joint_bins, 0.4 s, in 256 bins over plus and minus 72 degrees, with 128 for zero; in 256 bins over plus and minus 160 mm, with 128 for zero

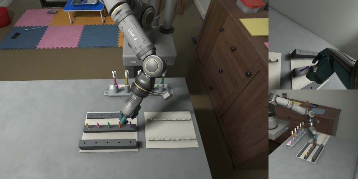R joints -135 -46 -117 102 -94 66 105, 563 -56 72, 6 -8 -99, 67 -74 10, 6, tips 15 26 90, 15 53 92, 5 36 62. Torso joints 527. Base. Camera 839 -30 602, -62 -1 -79, 0 100 -2

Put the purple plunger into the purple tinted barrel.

126 124 124 128 123 126 132 18 128 128 128 128 128 128 128 128 128 128 128 128 128
